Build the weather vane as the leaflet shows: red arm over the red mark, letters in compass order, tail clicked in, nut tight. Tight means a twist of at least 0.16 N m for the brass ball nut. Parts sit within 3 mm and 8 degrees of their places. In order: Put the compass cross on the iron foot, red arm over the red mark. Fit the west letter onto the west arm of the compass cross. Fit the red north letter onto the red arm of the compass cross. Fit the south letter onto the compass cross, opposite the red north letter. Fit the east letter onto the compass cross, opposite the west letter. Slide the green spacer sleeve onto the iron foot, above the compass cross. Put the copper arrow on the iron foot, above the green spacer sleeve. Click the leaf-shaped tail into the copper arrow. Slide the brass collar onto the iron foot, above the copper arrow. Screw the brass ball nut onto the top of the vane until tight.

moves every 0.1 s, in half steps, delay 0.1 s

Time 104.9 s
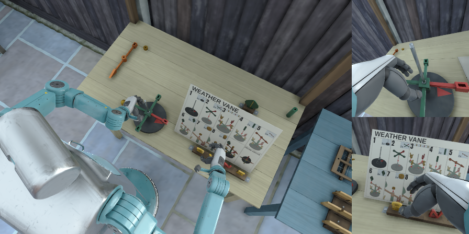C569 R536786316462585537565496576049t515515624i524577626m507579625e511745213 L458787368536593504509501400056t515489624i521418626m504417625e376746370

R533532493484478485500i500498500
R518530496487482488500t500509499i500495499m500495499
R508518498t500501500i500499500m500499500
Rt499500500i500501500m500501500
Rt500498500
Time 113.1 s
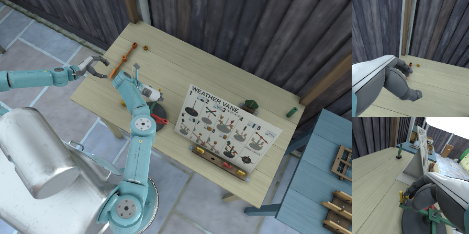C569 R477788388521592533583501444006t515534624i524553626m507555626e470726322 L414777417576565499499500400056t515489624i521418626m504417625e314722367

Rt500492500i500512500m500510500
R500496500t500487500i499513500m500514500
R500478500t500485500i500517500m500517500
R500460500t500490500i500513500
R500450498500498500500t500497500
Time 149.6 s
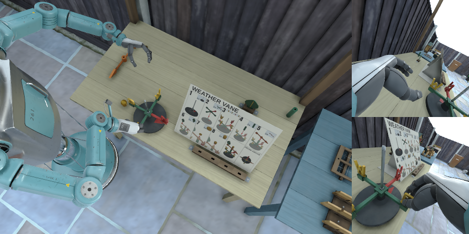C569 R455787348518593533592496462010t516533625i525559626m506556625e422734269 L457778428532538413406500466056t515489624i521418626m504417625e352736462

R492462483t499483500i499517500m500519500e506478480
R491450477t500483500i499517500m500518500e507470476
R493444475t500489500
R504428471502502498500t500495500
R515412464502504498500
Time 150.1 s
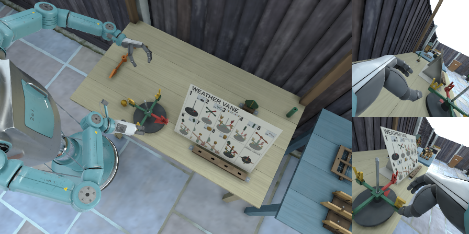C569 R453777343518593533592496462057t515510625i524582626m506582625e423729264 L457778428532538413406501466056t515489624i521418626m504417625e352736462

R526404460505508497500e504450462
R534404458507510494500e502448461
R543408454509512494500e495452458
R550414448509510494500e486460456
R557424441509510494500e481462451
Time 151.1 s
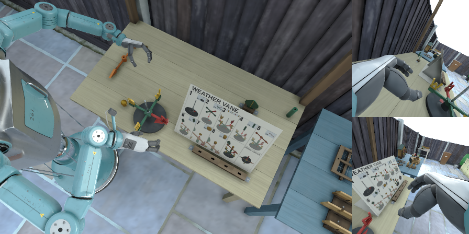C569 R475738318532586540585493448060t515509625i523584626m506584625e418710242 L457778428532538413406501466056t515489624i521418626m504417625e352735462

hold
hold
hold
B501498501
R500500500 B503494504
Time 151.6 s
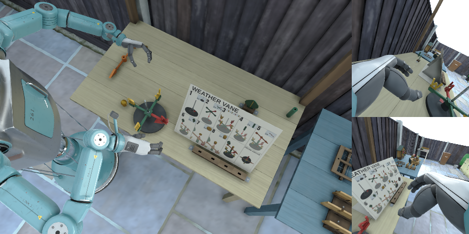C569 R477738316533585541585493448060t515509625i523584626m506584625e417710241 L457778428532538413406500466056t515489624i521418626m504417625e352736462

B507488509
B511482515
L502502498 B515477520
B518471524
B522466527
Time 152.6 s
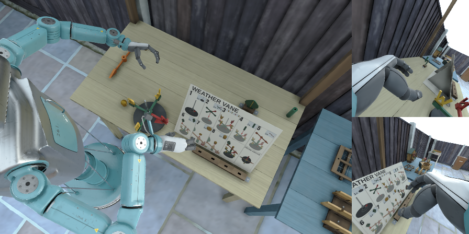C569 R508738320525585546593492464060t515509625i523584626m506584625e460710235 L469778426547538420414501449056t515489624i521418626m504417625e359736442

B537444546
B538443548
B539442549
B539441549
B540441549
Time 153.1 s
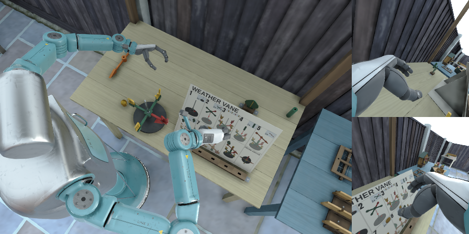C569 R539738329516585550598493482060t515509625i523584626m506584625e506710237 L481778426561538430424501435056t515489624i521418626m504417625e370736423

B539441549
B538442548
B537444547
B536446545
B534449542
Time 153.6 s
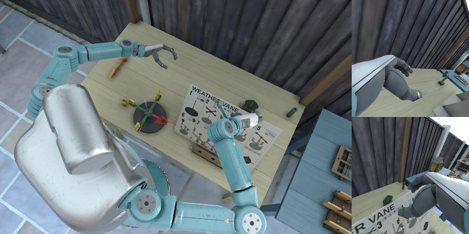C569 R568738344506585552600493500060t515509625i523584626m506584625e553710247 L493778429573538442438501422056t515489624i521418626m504417625e384736405

B531452539
B528456536
B525460533
B522465529
B519470525
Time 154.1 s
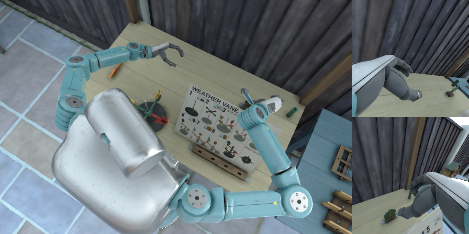C569 R588738358499585552599493514060t515509625i523584626m506584625e588710261 L502778432580538453449500414056t515489624i521418626m504417625e398736393

B516475520
B512481516
B508487511
B504493506
hold
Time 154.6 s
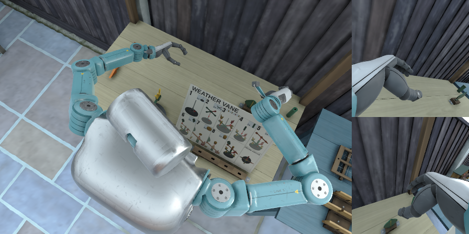C569 R596738366496585552598493520060t515509625i523584626m506584625e604710270 L506778434583538458455500411056t515489624i521418626m504417625e405736388

hold
hold
hold
hold
R526500498502502502500
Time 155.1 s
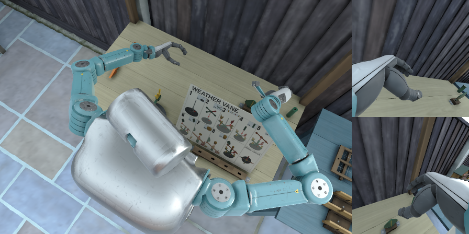C569 R596738366496585552598493520060t515509625i523584626m506584625e605710271 L505778434583538458455500411056t515489624i521418626m504417625e406736388

R554500496506502501500
R580510491509502502500
R592524488511502502500
R592540488511502504500
R588552489511500504500
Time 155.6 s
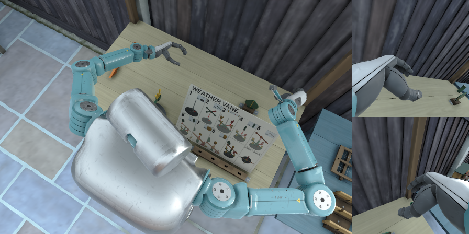C569 R613741365495582558598493518060t515509625i523584626m506584625e605710262 L506778434583538458455501411056t515489624i521418626m504417625e406736388

R581564489513500503500
R575572488513500503500
R567578490511498506500e496516489
R561582491511496506500e495520495
R554588493513496505500e495526505
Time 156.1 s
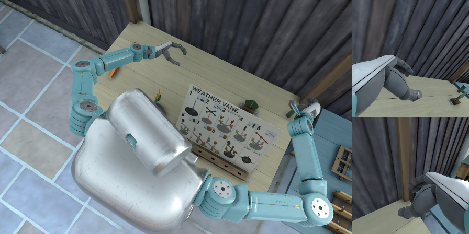C569 R633758363491575566598496519060t515509625i523584626m506584625e604714255 L505778434583538458455501411056t515489624i521418626m504417625e406736388

R550592495513496505500
R543594499511494506500
R536594505512494508500
R524582509511494506500
R513566514509496504500
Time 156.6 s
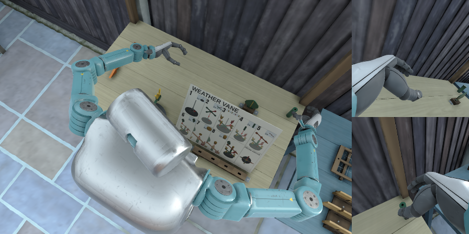C569 R645782363482566573597500524060t515509625i523584626m506584625e602723260 L506778434583538458455500411056t515489624i521418626m504417625e406736388

R504538509
hold
hold
hold
hold
R500512508t500506500i500496500m500495500
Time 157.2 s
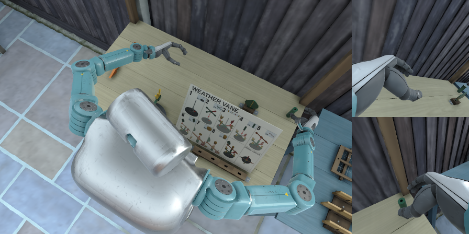C569 R645789364481564574597500525060t515509625i523584626m506584625e600729265 L505778434583538458455501411056t515489624i521418626m504417625e406736388

R497524517
R494528520m500495500
R495522515t500504500i500495500m500495500
R496520511t500504500i500495500m500495500
R498518511t500504500i500495500m500495500
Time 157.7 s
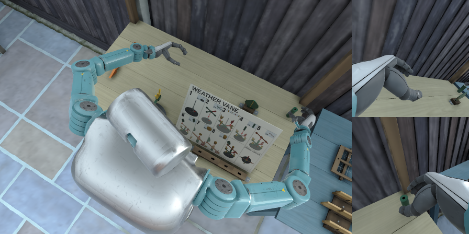C569 R644794368481564574597500525049t515515625i523579626m506578625e598733269 L506778434583538458455500411056t515489624i521418626m504417625e406736388

R498518511t500504500i500494500m501495500
R498516511t500504500i500494500m501495500
Rt500505500i500494500m500495500
Rt500505500i500494500m500495500
Rt500505500i500494500m500495500
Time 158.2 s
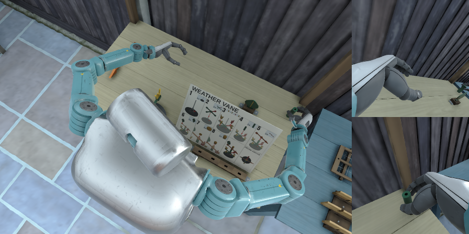C569 R644798370481564574597500525034t515521625i523570626m507570625e596736274 L505778434583538458455500411056t515489624i521418626m504417625e406736388

Rt500505500i500493500m500495500
Rt500506500i500493500m500495500
Rt500506500i500493500m500495500
Rt499506500i500493500m500495500
Rt500503499i500497499m500499500
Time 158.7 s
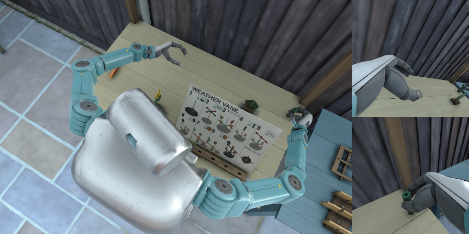C569 R644798370481564574597500525019t516528625i524561626m507563626e596735274 L505778434583538458455500411056t515489624i521418626m504417625e406736388

Rt501512497i499494498m500496498
R500502500t502521493i498491496m499492496
Rt502526491i498487495m499489495
R500492500 L498500498
R500478500i497486495m499488495 L493498497
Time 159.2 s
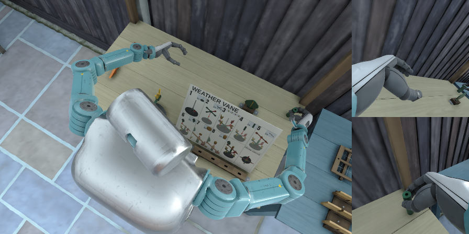C569 R644798370481564574597500525015t516530625i524559626m506561625e596736274 L505778434583538458455500411056t515489624i521418626m504417625e406736388

R498460500500498500500i497487495 L489496496
R494446501500494500500 L485496495
R482430502500488500500 L480496494
R466416503502480500500 L478496492
R449410501502476500500 L476494491
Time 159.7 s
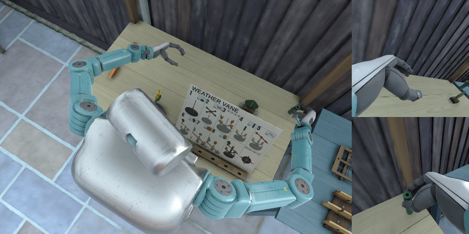C569 R642787370478564573596500529015t515530625i524558626m506561625e600727269 L502777433583538458455500411056t515489624i521418626m504417625e402735387

R437412501500476500500 L473494489
R429418501500476500500e517422474 L471494488
R425422502500474500500 L471494488
R421426503500474500500 L469494488
R417430504502476500500 L469492488
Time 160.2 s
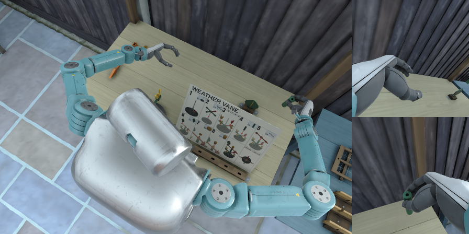C569 R626765370463564568587499549015t515530625i524558626m506561625e605708261 L495776430583538459455500411056t515489624i521418626m504417625e395733384

R413434502502476500500 L469492488
R411436503500476500500 L469492488
R411440505500476500500 L469494490
R407444504500476500500t503525491 L471494488
R405446504500478500500 L471494488
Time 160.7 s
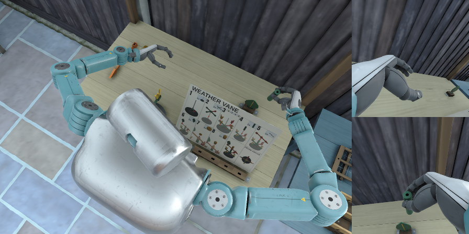C569 R603747371450564559575498566015t515530625i524558626m506561625e606696257 L487774427583538459455501411056t515489624i521418626m504417625e387730381

R402448503500478500500 L469492488500498500500
R402452503500478500500e498474509 L469494488
R400456503500478500500e498476519 L469494488
R401460505500478502500e498476521 L469494488
R398462503500478502500 L469492488
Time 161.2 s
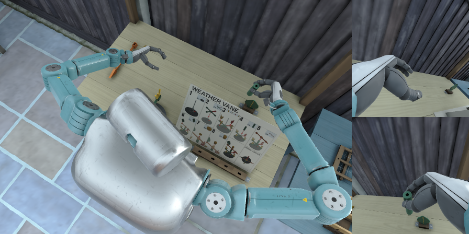C569 R577734371440564548561498579015t515530625i524559626m506561625e605690259 L479772424583538459456501410056t515489624i521418626m504417625e380727378

R398466503500480500500 L469492488
R396468504500480500500 L469492488
R394474502500480500500 L469494488
R394476502500480500500e493484553 L471494488
R394480502500482500500e490484559 L471494488
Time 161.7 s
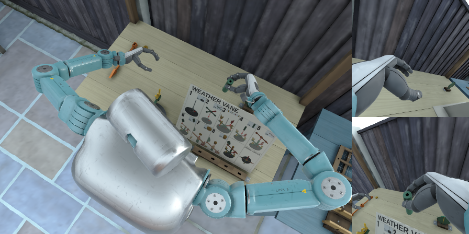C569 R550725371432564536545498589015t515530625i524559626m506561625e604686268 L471770421583538459456501410056t515489624i521418626m504417625e374722374

R392484503498482500500e489486564 L469494488
R392488501498482502500e484492569 L469494488
R392492501498482502500e477492574 L469494488
R392496501500482500500e470492580 L469492490
R392502501500484500500 L469492488
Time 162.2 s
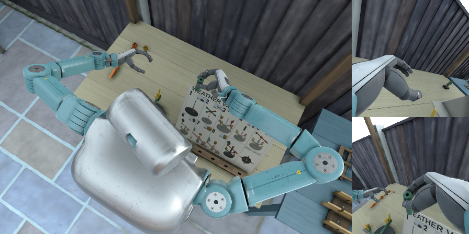C569 R521721371427564524530499595015t515530625i524559626m506561625e600682285 L463769418583538459456501410056t515489624i521418626m504417625e370717371

R392508501500484500500 L471492488
R392512501498484500500 L471494488
R394518500498484500500e450512582 L473494489
R396526500498484500500e443516580 L474496491
R398536501498484500500 L478494492
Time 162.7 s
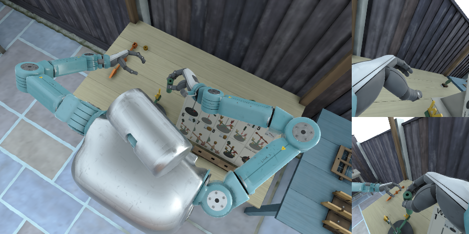C569 R492724370424564511515500599015t515530625i524559626m506561625e589684308 L455767415583538459456501410056t515489624i521418626m504417625e366710369

R402542501498484500500 L480494494
R416550500500484500500 L484496493
R436558499500488500500e452546543 L486498493
R461548498500492500500e471534525 L491500496
R485524499e488518509
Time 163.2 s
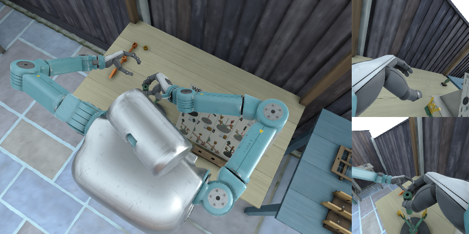C569 R469736370424565500501502600015t515530625i524559626m506561625e574694324 L450765413583538459456501410056t515489624i521418626m504417625e365705368

R498506500500498500500e500506500
hold
L500500500
Rt504525491i497486495
R500504498501500496500
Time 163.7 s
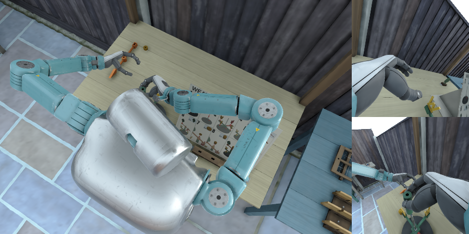C569 R467739370424565498499502600015t515530625i524559626m506561625e572697325 L450766413583538459456500410056t515489624i521418626m504417625e365705368

R499510496502500491500
R497514497502500489500
R497514497502500489500
R498508498
hold
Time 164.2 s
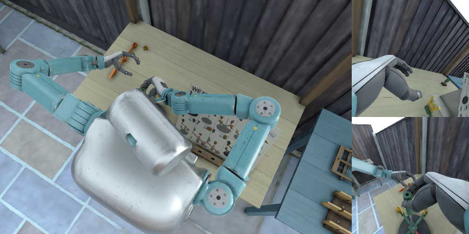C569 R467742369428570499499500600015t516530625i524559626m505561625e570696327 L450766413583538459456500410056t515489624i521418626m504417625e365705368

R500500500
hold
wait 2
R500502500502502500500
R500504500502502502500
R498506498502500502500
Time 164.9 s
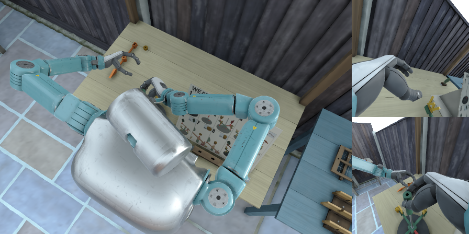C569 R466743369429571500500500600015t516530625i524559626m505561625e570696327 L450765413583538459456501410056t515489624i521418626m504417625e365705368

R500508500
R498506498
hold
R500500498
R504500499
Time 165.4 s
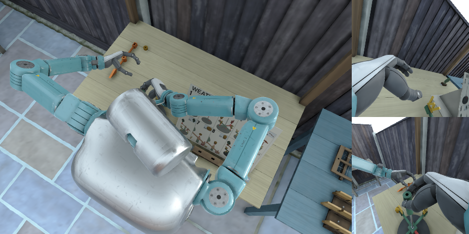C569 R466744369429570501500499600015t516530625i524559626m505561625e570698327 L450766413583538459456500410056t515489624i521418626m504417625e365705368

hold
R502500502
R501500504
R499500504
R496502501
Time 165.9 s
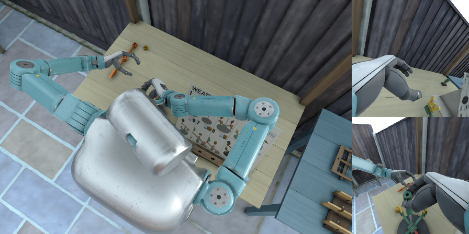C569 R467744369429570501500499600015t516530625i524559626m505561625e571698327 L450765413583538459456501410056t515489624i521418626m504417625e365705368

hold
R500502498
R502504498
hold
Rt502525491m500489495
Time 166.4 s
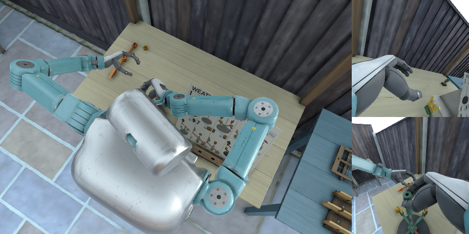C569 R466745369429570501500499600015t516530625i524559626m505561625e570699327 L450765413583538459456500410056t515489624i521418626m504417625e365705368

hold
hold
R500502508492500500500
R501502512488500501500
R500504510490500500500
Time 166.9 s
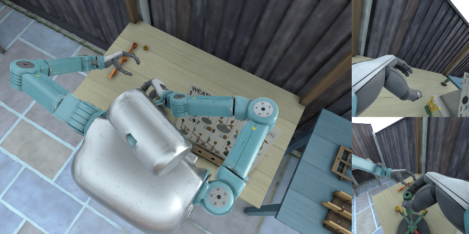C569 R466745369429570499500501600015t515530625i524559626m506561625e570698327 L450765413583538459456501410056t515489624i521418626m504417625e365705368

R501506504
R500506498502500500500
R499506496506500501500
R500506492510500500500
R500504490512500499500e505520497
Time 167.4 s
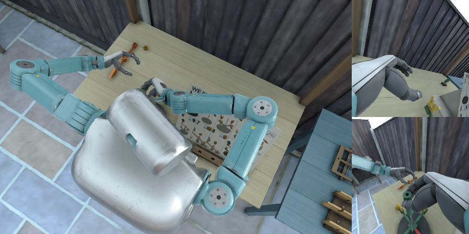C569 R466747370429570497500504600015t516530625i524559626m506561625e569698327 L450765413583538459456501410056t515489624i521418626m504417625e365705368

Re505512497
hold
hold
hold
hold
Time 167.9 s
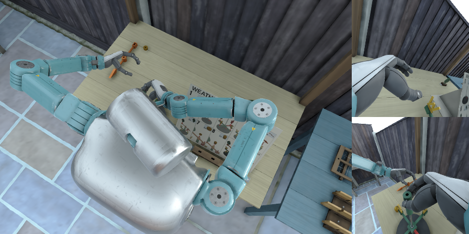C569 R466747369429570501500498600015t515530625i524559626m506561625e570701327 L450765413583538459456501410056t515489624i521418626m504417625e365705368

R500524500
R500550500e500542498
R500568500e495556497
R500574500e495560495
R500576500e494562491
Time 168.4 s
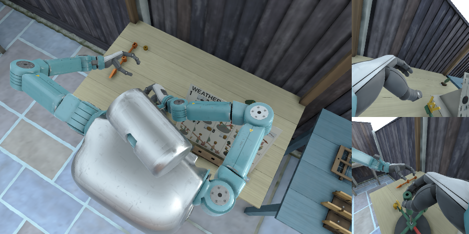C569 R466758369429570501500498600015t515530625i524559626m506561625e570709327 L450766413583538459456500410056t515489624i521418626m504417625e365705368

R500574500e494560489
R500566498e493554487
R500556498e492544490
R500540500
R500528500
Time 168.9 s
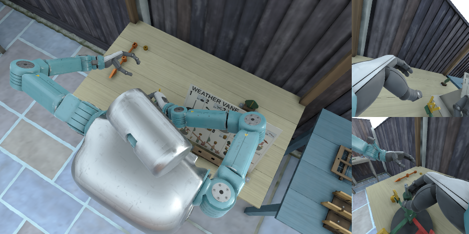C569 R466775369429570501500498600015t515530625i524559626m506561625e568723324 L450765413583538459456501410056t515489624i521418626m504417625e365704368

hold
R500504500
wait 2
Rt501513497i498492498m500494498
Rt499500500i500499500m500499500
Rt500499500i500501500m500501500
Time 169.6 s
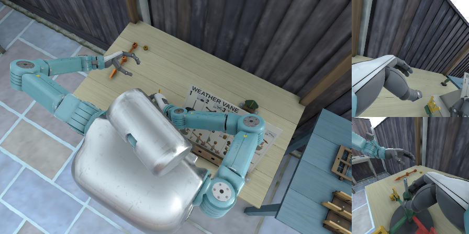C569 R466777369429570501500498600016t515530625i524559626m506561625e568726323 L450765413583538459456500410056t515489624i521418626m504417625e365705368

Rt500499500i500502500m500502500
Rt500499499i500502499m500502499
Rt500498500i500502500m500503500
Rt500492499i500511499m500508499
Rt500489500i500515500m500513500
Ri500514499
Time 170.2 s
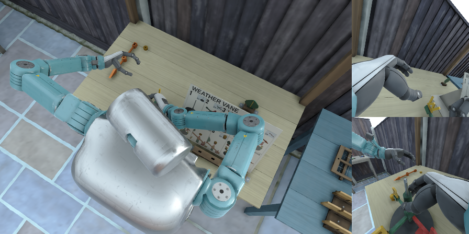C569 R466777369429570501500498600030t515523624i524567626m506568625e568726323 L450766413583538459456500410056t515489624i521418626m504417625e365705368

Ri500507500
hold
hold
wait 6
R506496501
R518488500
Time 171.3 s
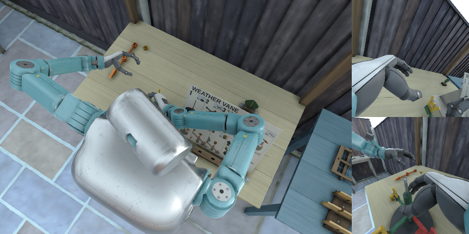C569 R466777369429570501500498600046t515516625i524577626m506577625e568726323 L450765413583538459456500410056t515489624i521418626m504417625e365705368

R529482500
R533480499
R533480501
R531478500
R524484499
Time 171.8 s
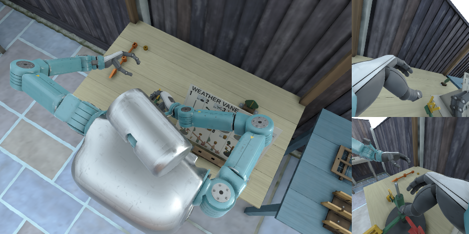C569 R474773369429570501500498600046t515516625i524577626m506577625e574721321 L450765413583538459456501410056t515489624i521418626m504417625e365705368

hold
hold
hold
R500500502
hold
L500500502500498500500
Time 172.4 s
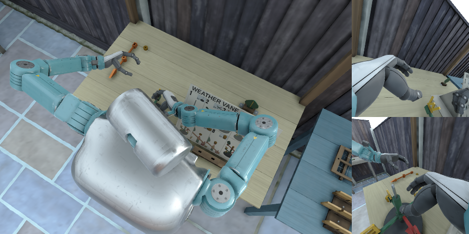C569 R476771369429570501500498600046t515516625i524577626m506577625e576719320 L450766413583538459456500410056t515489624i521418626m504417625e365705368

L508502509502496500500
L521504522508492500500
L537506541515488501500
L549506557519482502500
L556504572521474504500e517566503
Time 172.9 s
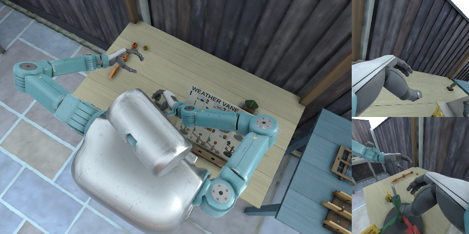C569 R476771369429570501500498600046t515516625i524577626m506577625e576719320 L455767419585541468462507408056t515489624i521418626m504417625e366709369

L556498582524466505500e522580497
L548496590522460506500
L537494594516454507500
L520496594508450509500
L502504585500450510500
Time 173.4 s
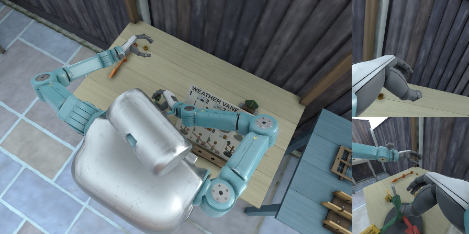C569 R476771369429570501500498600046t515516625i524577626m506577625e576719320 L468766443588548505493522403056t515489624i521418626m504417625e373729369

L487512572492452512500e555586482
L477522556484454512500e559584477
L469532537477460509500e558572475
L468538523477466507500e552558477
L472538510477474507500e545546480
